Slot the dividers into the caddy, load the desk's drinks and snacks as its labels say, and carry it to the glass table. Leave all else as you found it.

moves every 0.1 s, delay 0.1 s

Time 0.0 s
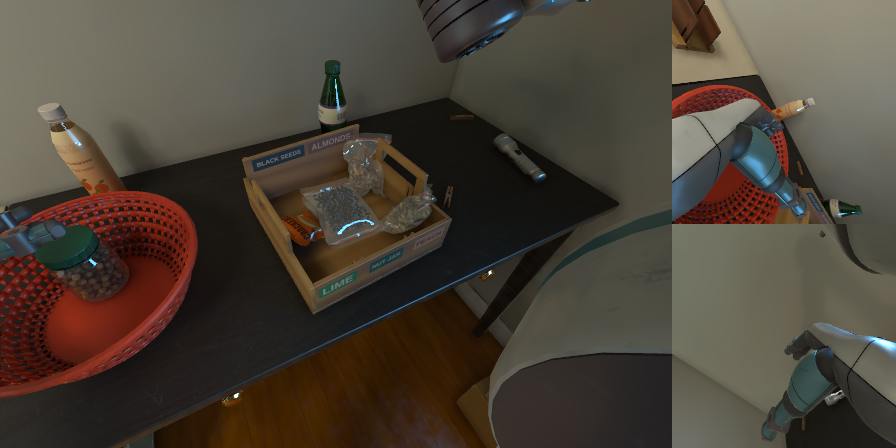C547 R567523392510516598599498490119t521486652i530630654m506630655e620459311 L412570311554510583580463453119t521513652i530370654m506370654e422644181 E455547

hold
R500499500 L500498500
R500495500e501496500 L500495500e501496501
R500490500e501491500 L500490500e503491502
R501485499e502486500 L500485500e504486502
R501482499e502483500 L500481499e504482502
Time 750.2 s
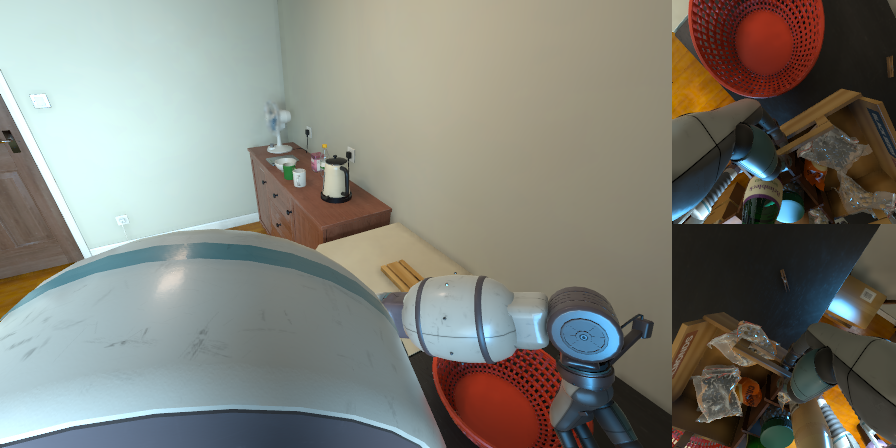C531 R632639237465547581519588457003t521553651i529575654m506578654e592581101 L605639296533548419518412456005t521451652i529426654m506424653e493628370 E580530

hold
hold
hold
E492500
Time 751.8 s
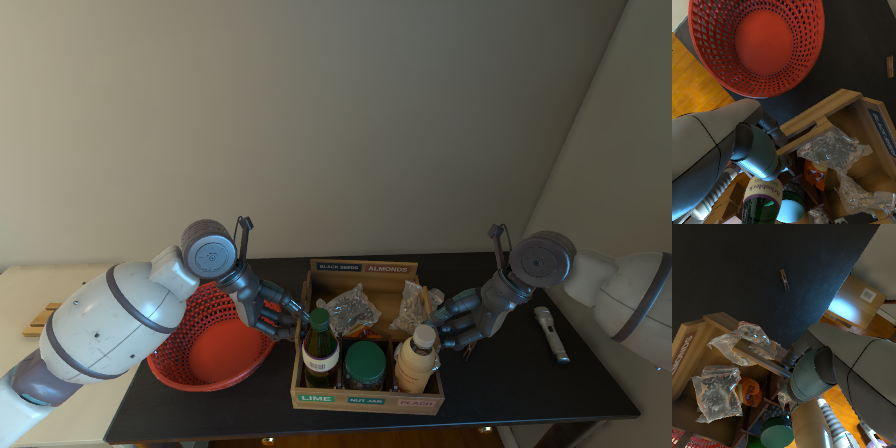C536 R539637353412547496547588502004t521553651i529575654m506578654e652579267 L475637350588548502548412501005t521451652i529426653m506424653e366626271 E511536

hold
hold
hold
hold
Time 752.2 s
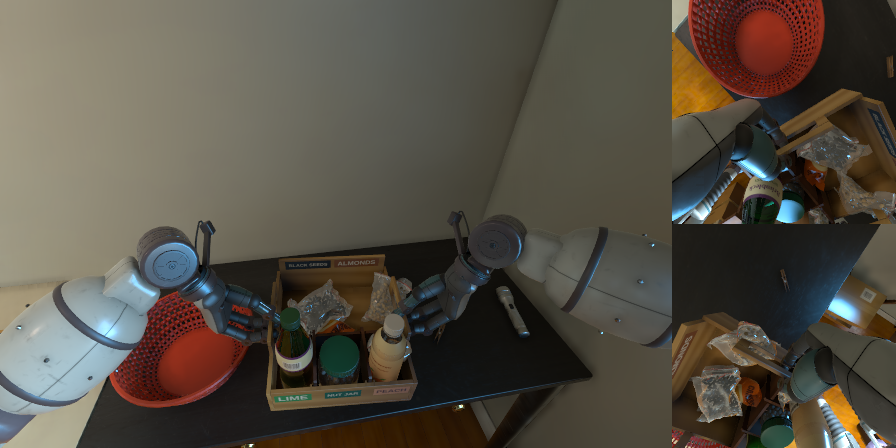C537 R533637355412547492547588505004t521553651i529575654m506578654e650579274 L469637348588548506548412504005t521451652i529426653m506424653e364625265 E508536

hold
hold
hold
hold
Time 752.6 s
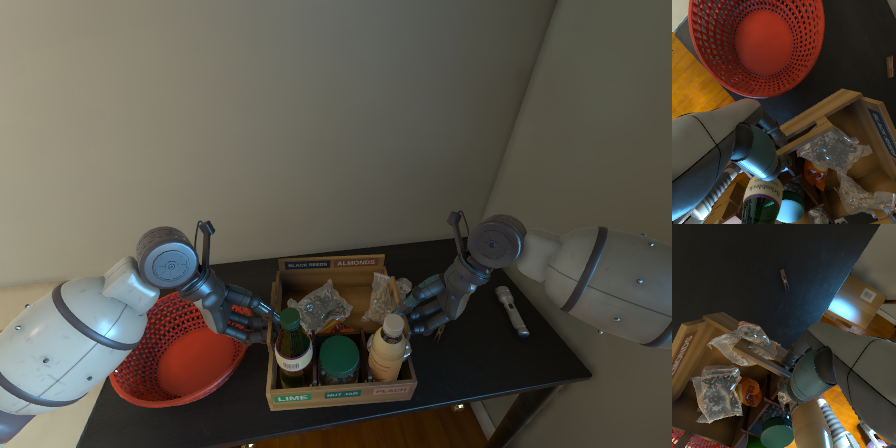C537 R533637355412547492547588505004t521553651i529575654m506578654e650579274 L469637348588548506548412504005t521451652i529426653m506424653e364625265 E508536

B499500501
B497500502
B496500502
hold
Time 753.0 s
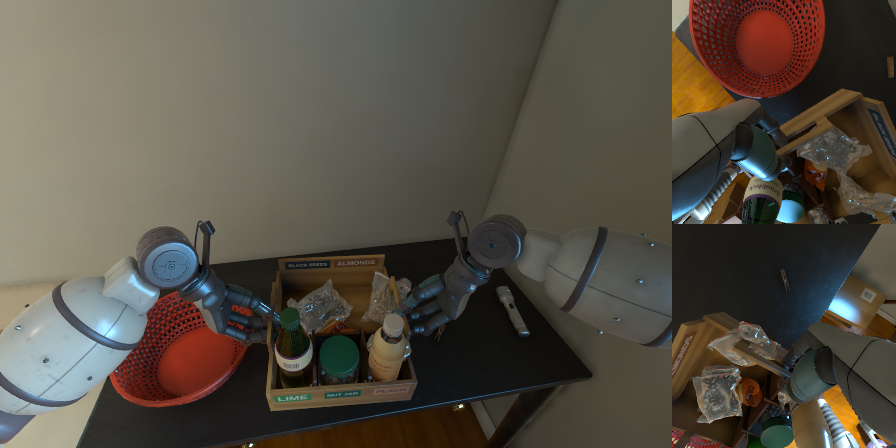C537 R533637355412547492547588505004t521553651i529575654m506578654e650579274 L469637348588548506548412504005t521451652i529426653m506424653e364625264 E508536

hold
B500500501
hold
B499500501
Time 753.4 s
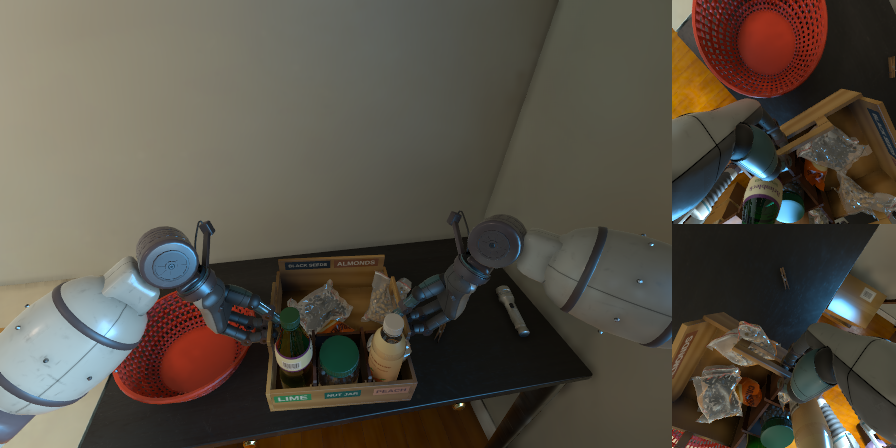C536 R533637355412547492547588505004t521553651i529575654m506578654e650579275 L469637348588548506548412504005t521451652i529426653m506424653e364626265 E508536

B498500501
B497500502
B497500502
Lt503477491i500521491m500514494 B497500502
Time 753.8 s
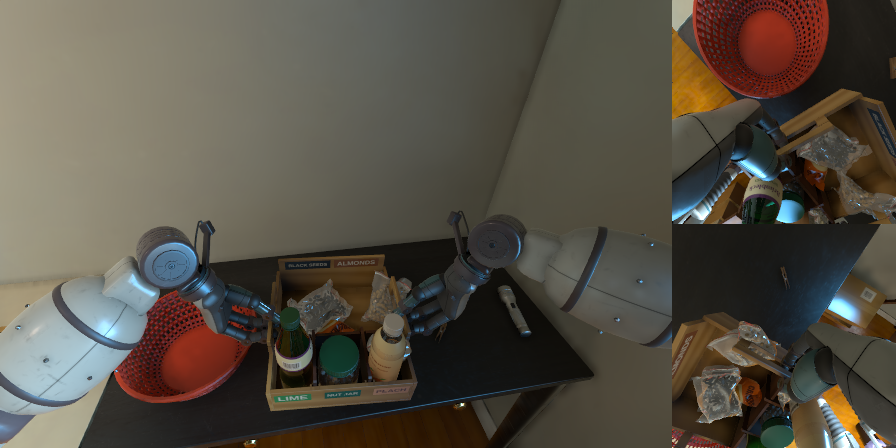C536 R533637355412547492547588505004t521553651i529575654m506578654e650579275 L469637348588548506548412504005t521451652i529426653m506424653e364625265 E508536

B497500502
B496500503
B496500503
B496500503
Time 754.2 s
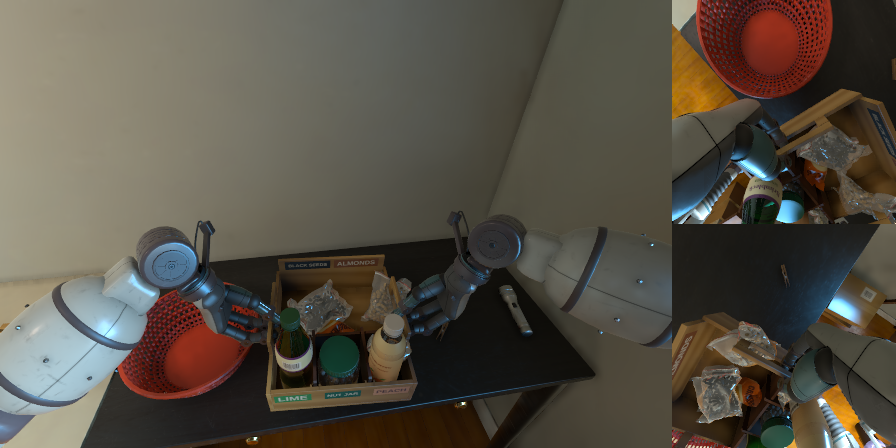C537 R533637355412547492547588505004t521553651i529575654m506578654e650579274 L469637348588548506548412504005t521451652i529426653m505424653e364625264 E508536

B496500503
B495500503
B495500503
B495500504
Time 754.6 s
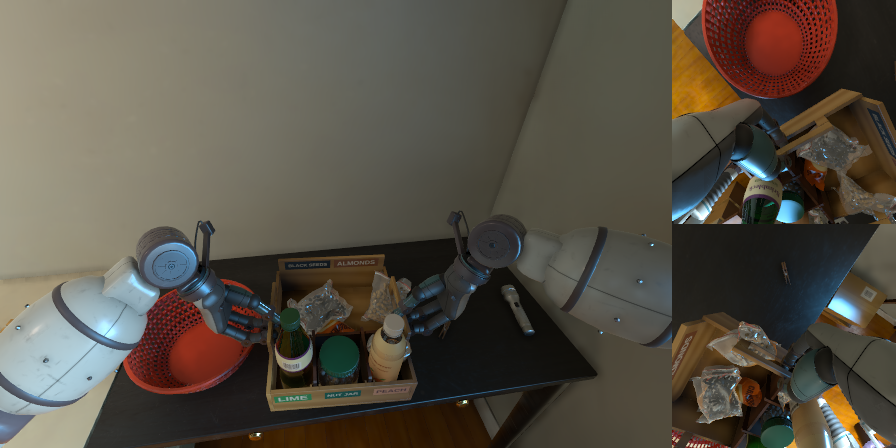C537 R533637355412547492547588505004t521553651i529575654m506578654e650579274 L469637348588548506548412504005t521451652i529426653m505424653e364625264 E508536

B495500504
B494500504
B494500504
B494500504
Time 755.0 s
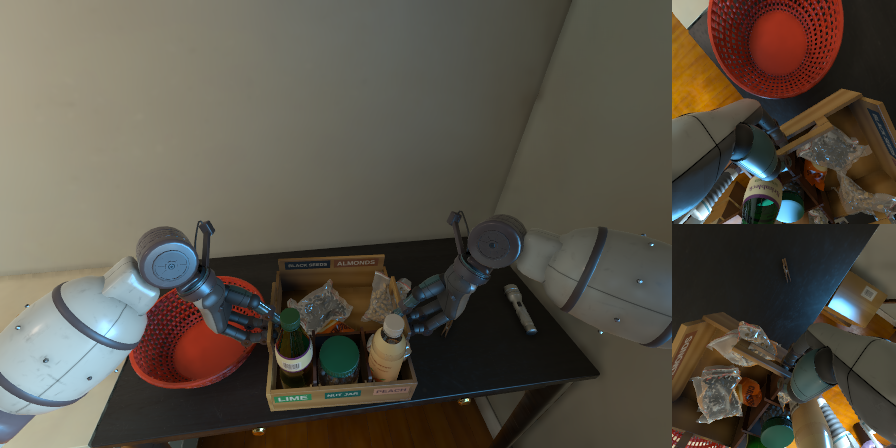C537 R533637355412547492547588505004t521553651i529575654m506578654e650579274 L469637348588548506547412504005t521451652i529426653m505424653e364625264 E508536

B494500504
B494500504
B495500504
B495499504
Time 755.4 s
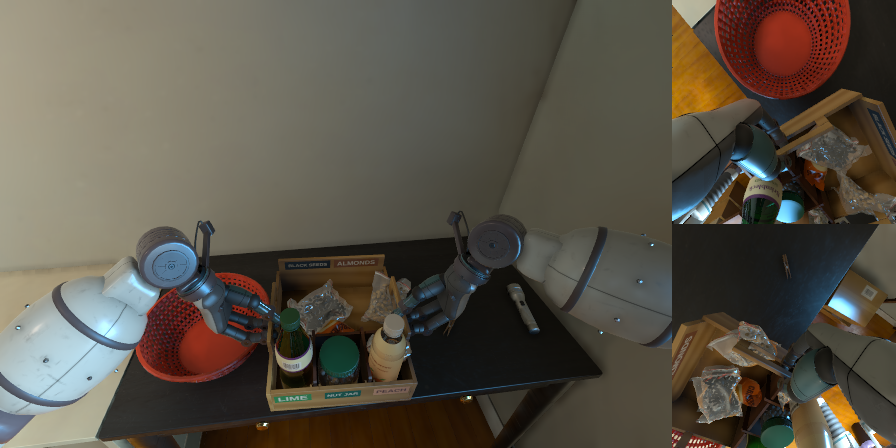C537 R533637355412547492547588505004t521553651i529575654m506578654e650579274 L469637348588548506547412504005t521451652i529426653m505424653e364625264 E508536

B494499504
B494500504
B494500504
B495500504
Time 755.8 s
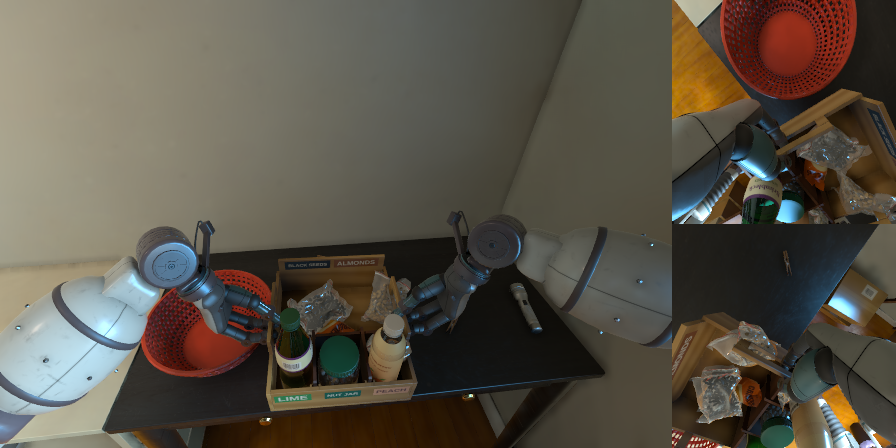C537 R533637355412547492547588505004t521553651i529575654m506578654e649579274 L469637348588548506548412504005t521451652i529426653m505424653e363625264 E508536

B495500504
B495500503
B495500503
B495500503
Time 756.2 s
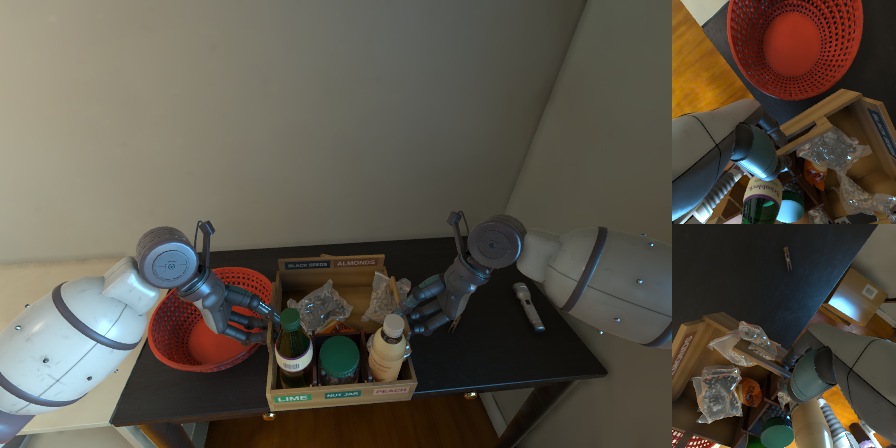C537 R533637355412547492547588505004t521553651i529575654m506578654e650579274 L469637348588548506547412504005t521451652i529426653m505424653e364625264 E508536

B495500504
B496500503
B496500503
B497500502
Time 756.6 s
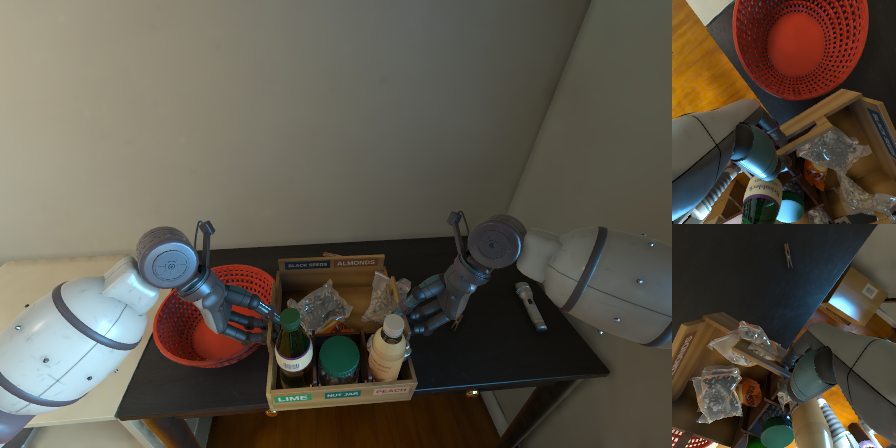C536 R533637355412547492547588505004t521553651i529575654m506578654e650579275 L469637348588548506547412504005t521451652i529426653m505424653e364625265 E508536

B497500502
B497500502
B497500502
B497500502
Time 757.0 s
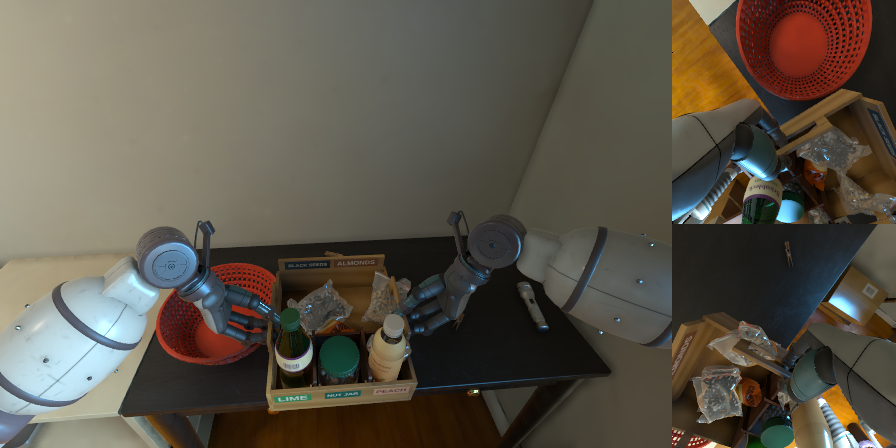C537 R533637355412547492547588505004t521553651i529575654m506578654e650579274 L469637348588548506548412504005t521451652i529426653m505424653e364625265 E508536

hold
B499500501
B499500501
hold
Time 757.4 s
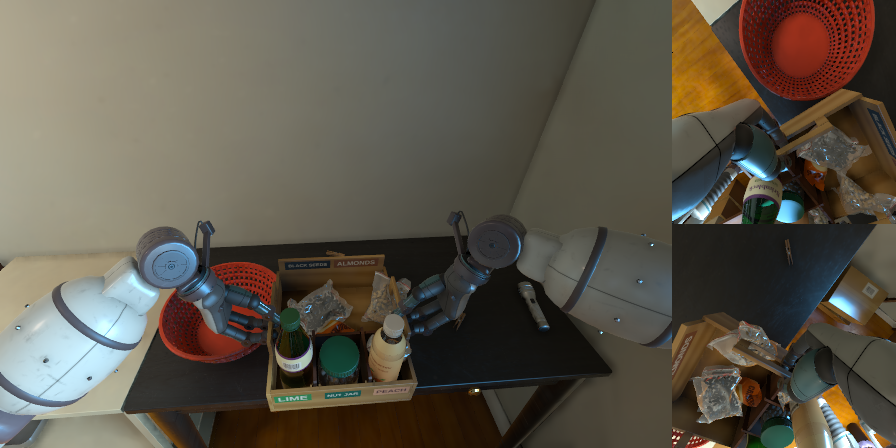C536 R533637355412547492547588505004t521553651i529575654m506578654e650579275 L469637348588548506547412504005t521451652i529426653m505424653e364625265 E508536

hold
B499500501
B497500502
B496500502
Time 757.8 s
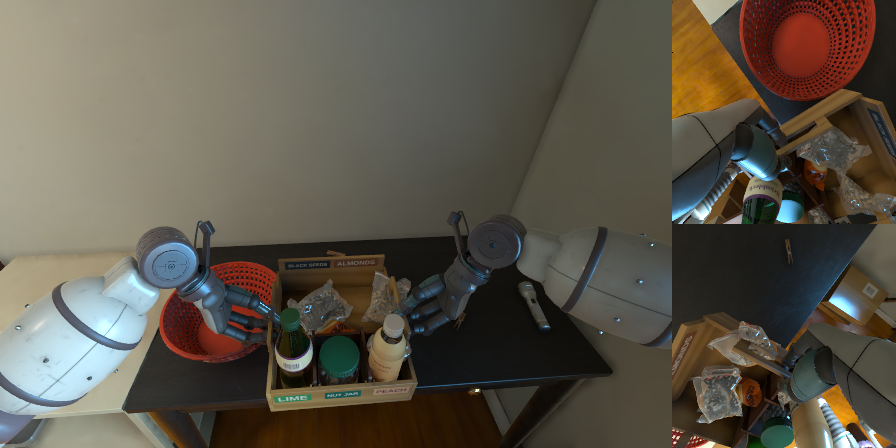C537 R533637355412547492547588505004t521553651i529575654m506578654e650579274 L469637348588548506548412504005t521451652i529426653m505424653e364625264 E508536

hold
hold
B500500501
hold
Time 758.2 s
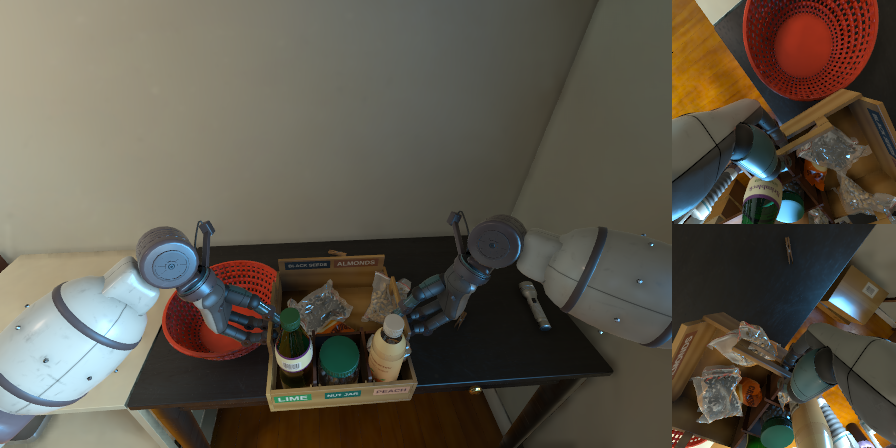C536 R533637355412547492547588505004t521553651i529575654m506578654e650579275 L469637348588548506547412504005t521451652i529426653m505424653e364626265 E508536

B499500501
B498500501
B497500502
B497500502
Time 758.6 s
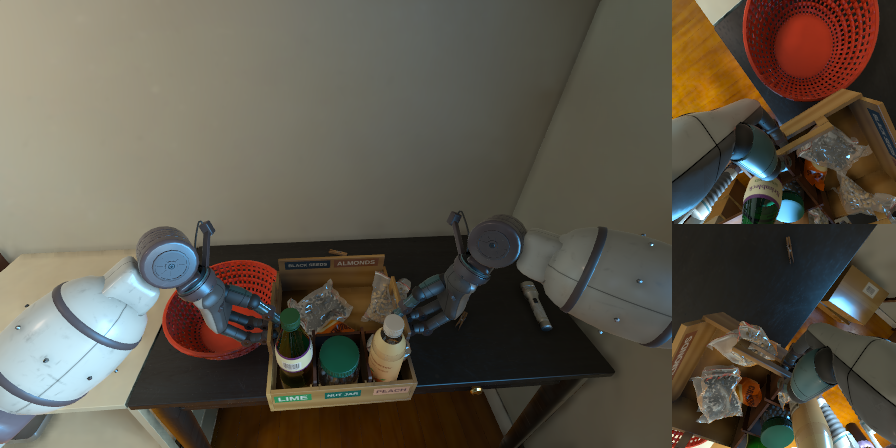C537 R533637355412547492547588505004t521553651i529575654m506578654e650579274 L469637348588548506547412504005t521451652i529426653m505424653e364625264 E508536

B497500502
B497500502
B497500503
B496500503
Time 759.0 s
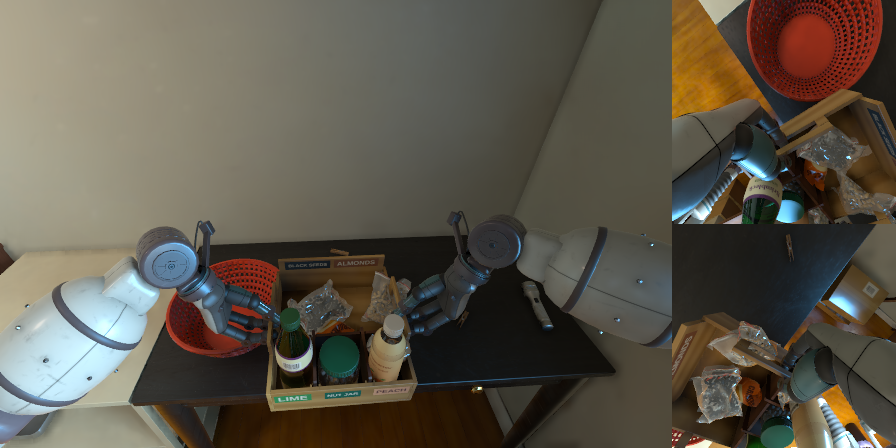C537 R533637355412547492547588505004t521553651i529575654m506578654e650579274 L469637348588548506548412504005t521451652i529426653m505424653e364625264 E508536

B496500503
B495500503
B495500503
B495500503
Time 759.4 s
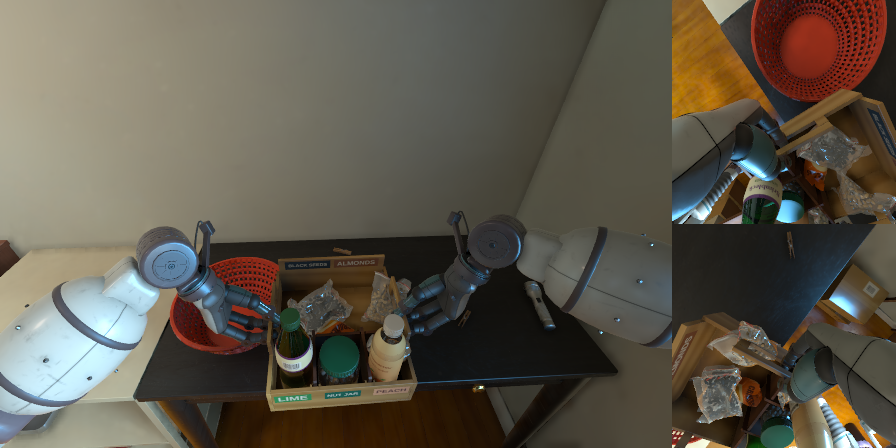C537 R533637355412547492547588505004t521553651i529575654m506578654e650579274 L469637348588548506547412504005t521451652i529426653m505424653e364626264 E508536

B495500503
B495500504
B495500504
B495500504
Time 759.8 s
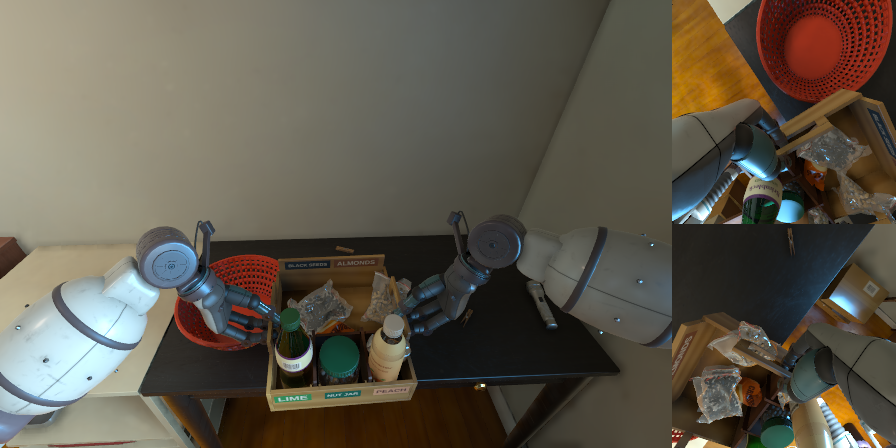C537 R533637355412547492547588505004t521553651i529575654m506578654e650579274 L469637348588548506548412504005t521451652i529426653m505424653e364625264 E508536

B494500504
B494500504
B494500504
B494500504
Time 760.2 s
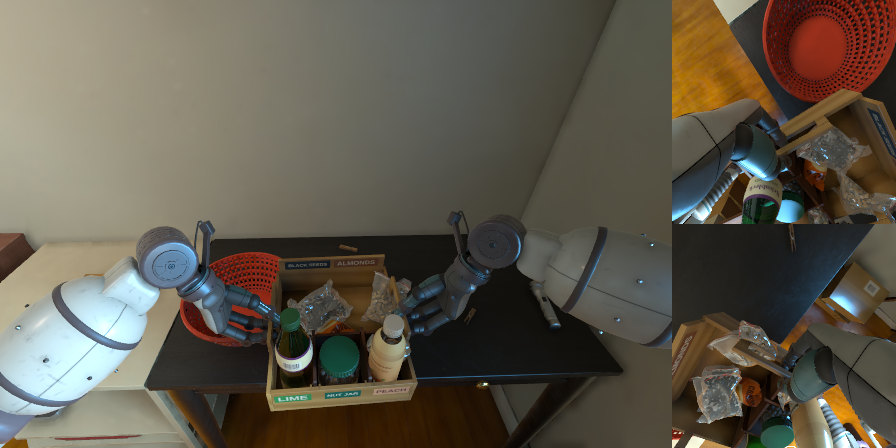C537 R533637355412547492547588505004t521553651i529575654m506578654e650579274 L469637348588548506547412504005t521451652i529426653m505424653e364625264 E508536

B494500504
B494500504
B495500504
B495499504
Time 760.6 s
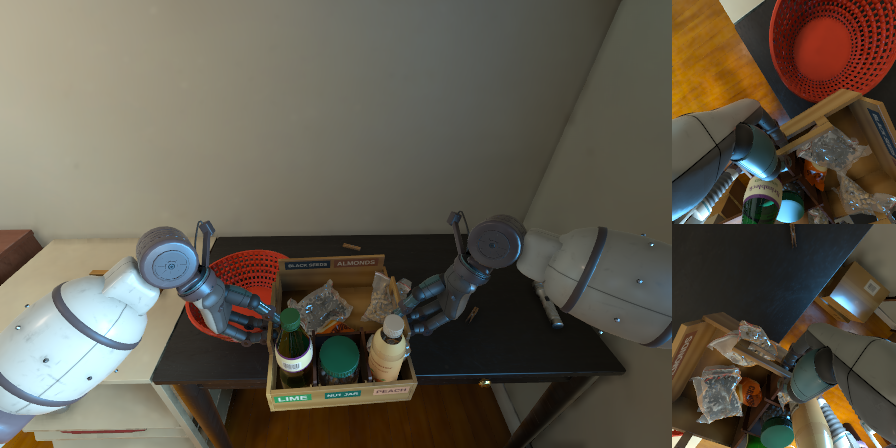C537 R533637355412547492547588505004t521553651i529575654m506578654e650579274 L469637348588548506547412504005t521451652i529426653m505424653e364625264 E508536

B495499504
B494500504
B495500504
B495500503
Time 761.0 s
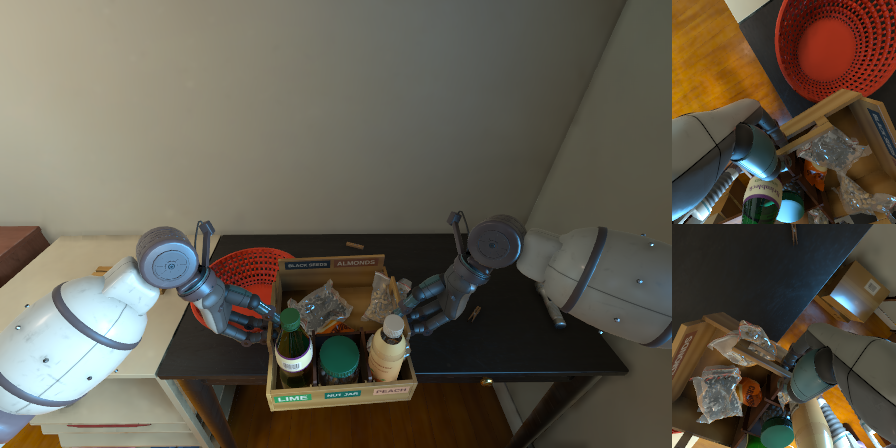C537 R533637355412547492547588505004t521553651i529575654m506578654e649579274 L469637348588548506548412504005t521451652i529426653m505424653e363625264 E508536

B495500503
B495500503
B496500503
B496500503
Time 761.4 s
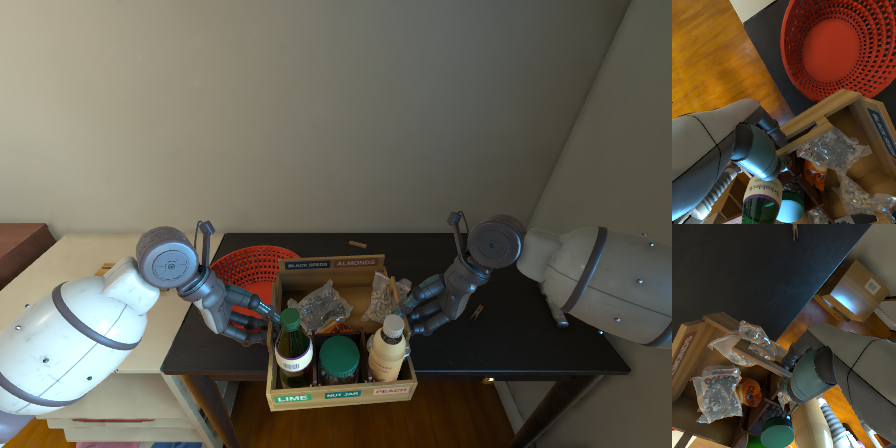C537 R533637355412547492547588505004t521553651i529575654m506578654e650579274 L469637348588548506547412504005t521451652i529426653m505424653e364625265 E508536

B496500503
B497500503
B497500502
B497500502
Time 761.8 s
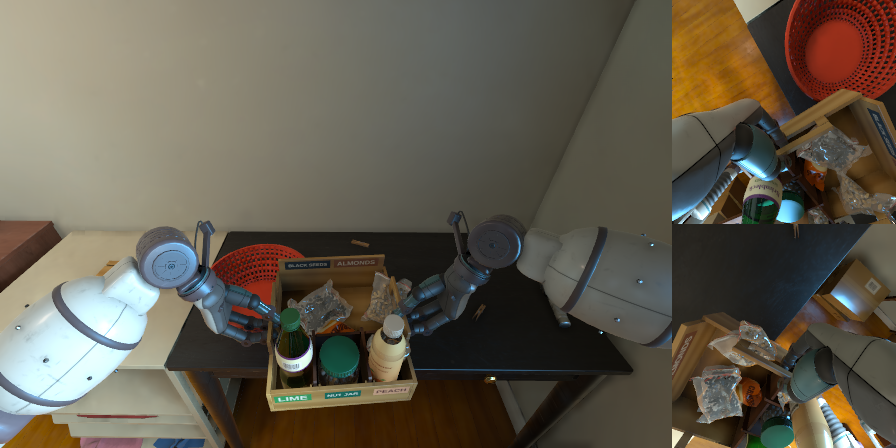C536 R533637355412547492547588505004t521553651i529575654m506578654e650579274 L469637348588548506547412504005t521451652i529426653m505424653e364625265 E508536

hold
B498500501
B498500501
hold
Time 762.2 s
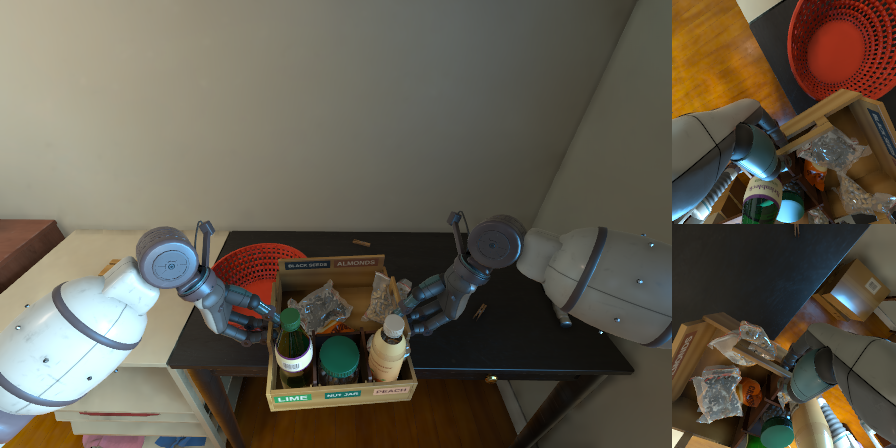C537 R533637355412547492547588505004t521553651i529575654m506578654e650579274 L469637348588548506547412504005t521451652i529426653m505424653e364626265 E508536

hold
hold
B499500501
B497500503
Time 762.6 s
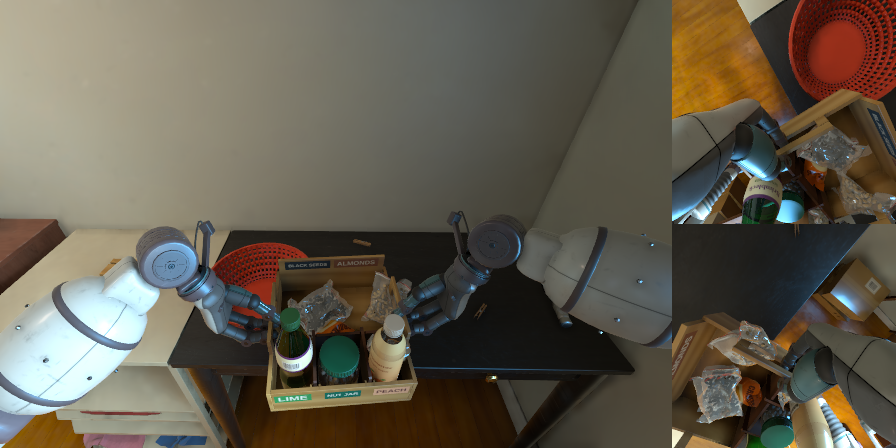C537 R533637355412547492547588505004t521553651i529575654m506578654e650579274 L469637348588548506547412504005t521451652i529426653m505424653e364625265 E508536

B495500504
hold
hold
B499500500
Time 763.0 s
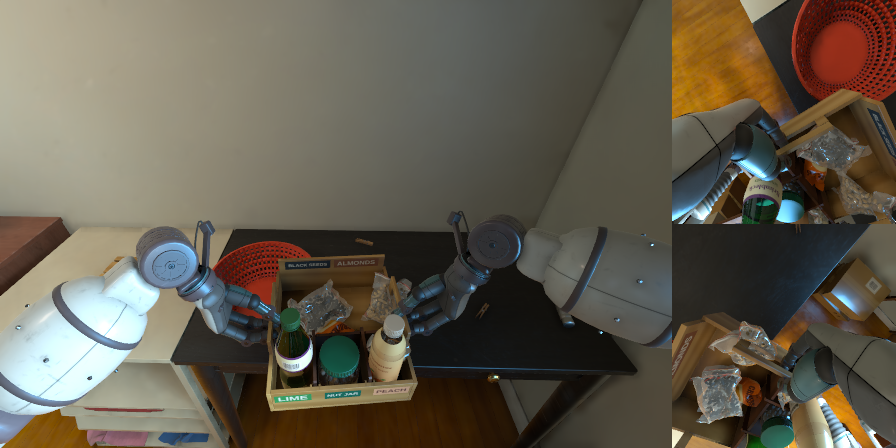C536 R533637355412547492547588505004t521553651i529575654m506578654e650579275 L469637348588548506547412504005t521451652i529426653m505424653e364626266 E508536

hold
B499500501
B499500501
B498500502
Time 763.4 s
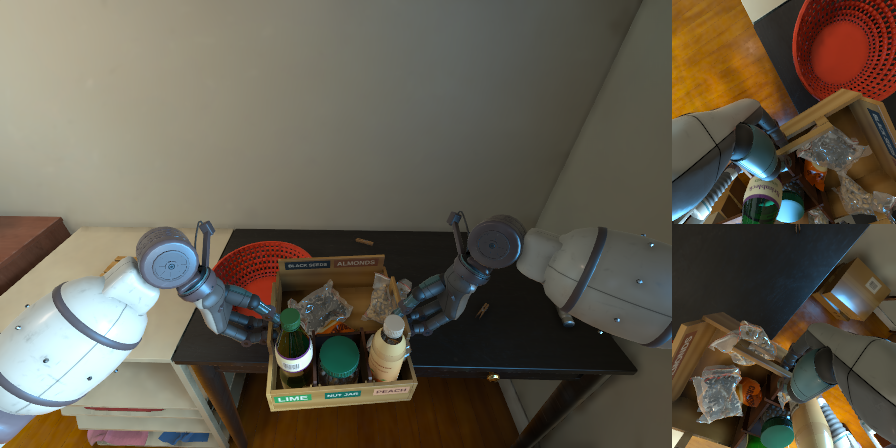C537 R533637355412547492547588505004t521553651i529575654m506578654e649579274 L469637348588548506548412504005t521451652i529426653m505424653e364625264 E508536

B497500502
B497500502
B497500502
B497500502
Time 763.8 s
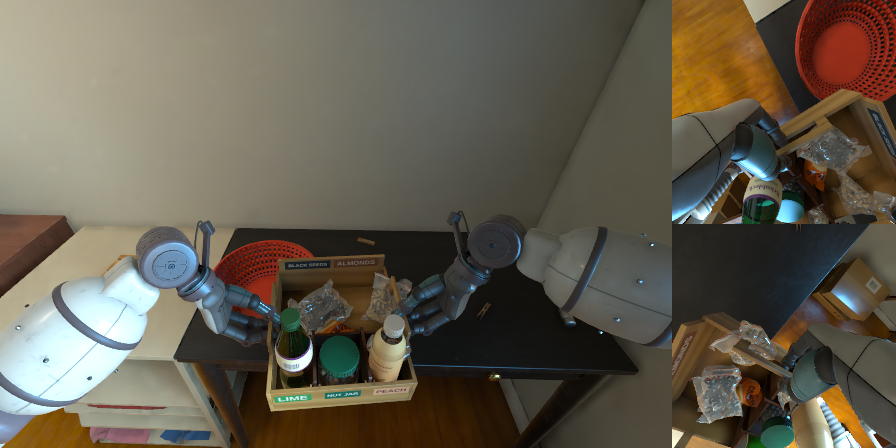C536 R533637355412547492547588505004t521553651i529575654m506578654e650579274 L469637348588548506547412504005t521451652i529426653m505424653e364625265 E508536

B496500502
Rt507525488m500486494 B496500503
B496500503
B496500503
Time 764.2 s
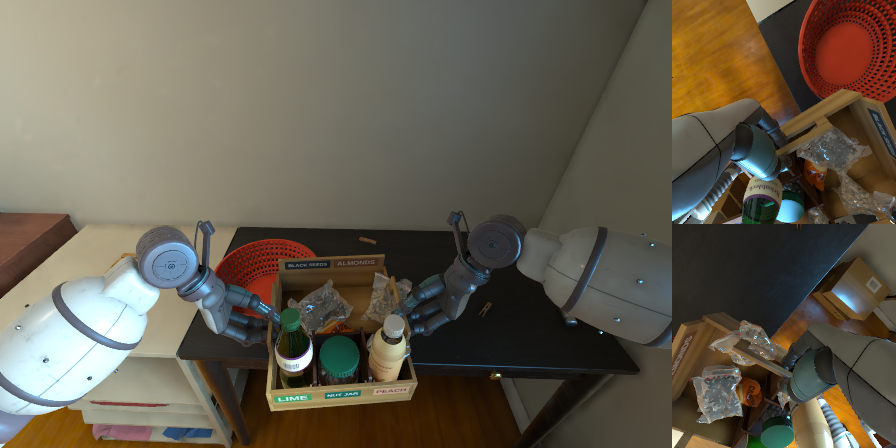C537 R533637355412547492547588505004t521553651i529575654m506578654e650579274 L469637348588548506547412504005t521451652i529426653m505424653e364625265 E508536

B495500503
B495500504
B495500504
B495500504
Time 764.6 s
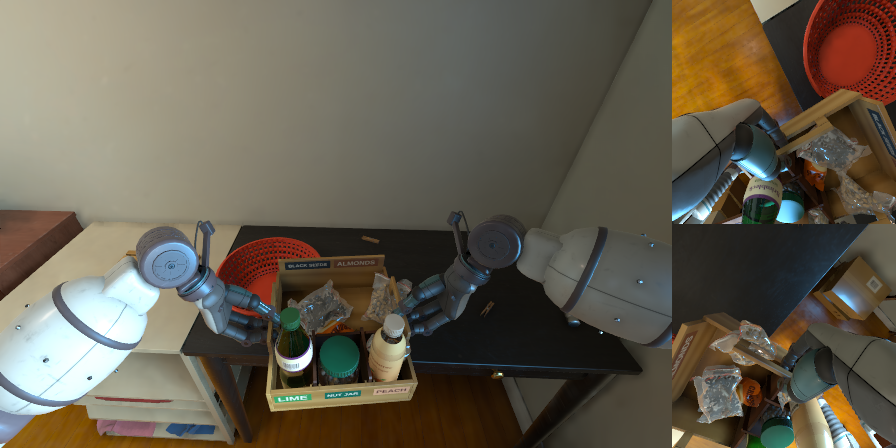C537 R533637355412547492547588505004t521553651i529575654m506578654e650579274 L469637348588548506547412504005t521451652i529426653m505424653e364625264 E508536

B494500504
B494500504
B494500504
B494500504
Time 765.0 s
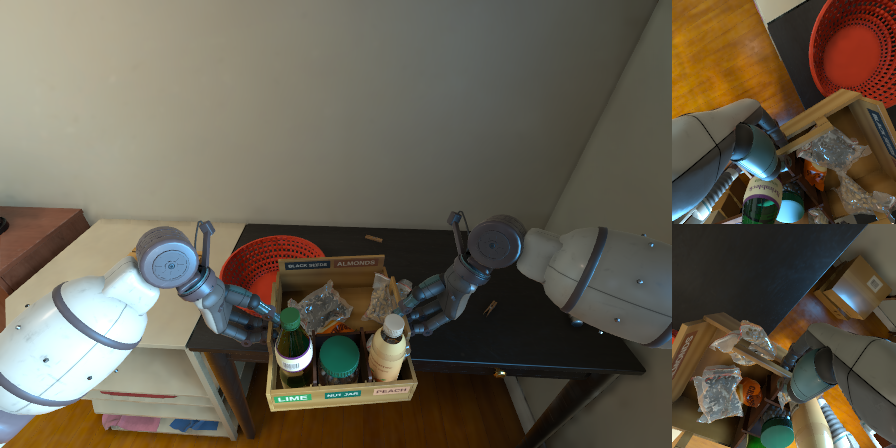C537 R533637355412547492547588505004t521553651i529575654m506578654e650579274 L469637348588548506547412504005t521451652i529426653m505424653e364625264 E508536

B494500504
B495500504
B495500504
B494500504
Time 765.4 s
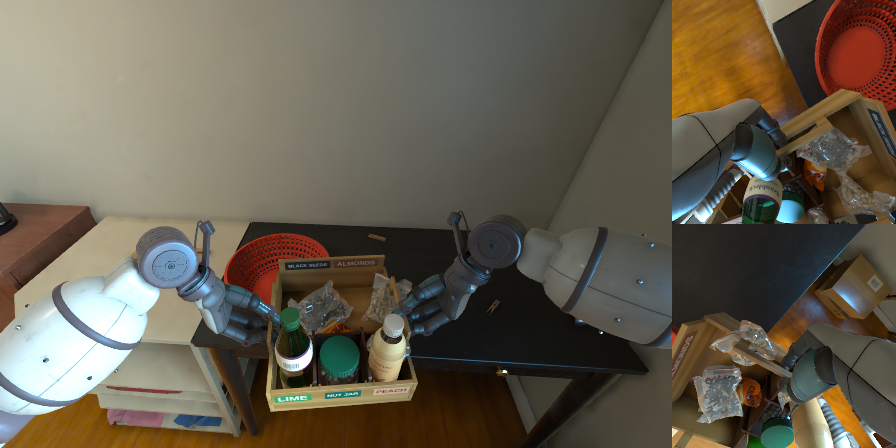C536 R533637355412547492547588505003t521553651i529575654m506578654e650579274 L469637348588548506547412504005t521451652i529426653m505424653e364625265 E508536

B494500504
B494500504
B495500504
B495500503
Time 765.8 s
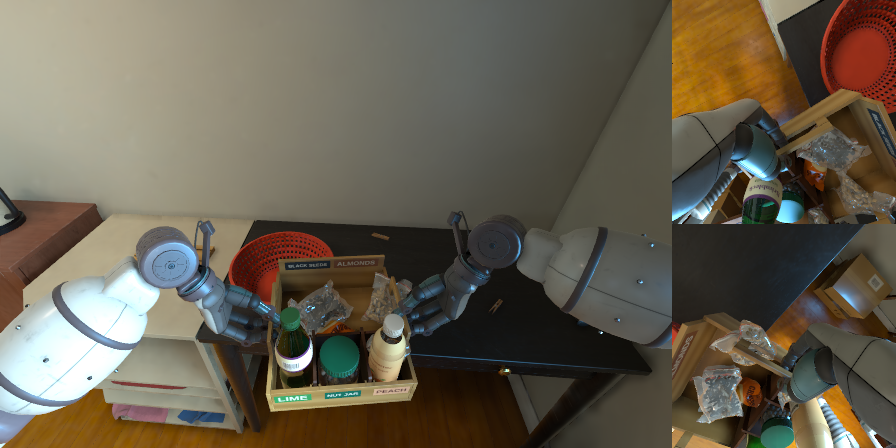C536 R533637355412547492547588505003t521553651i529575654m506578654e650579274 L469637348588548506547412504005t521451652i529426653m505424653e364625265 E508536

B495499503
B495499503
B495500504
B495500503
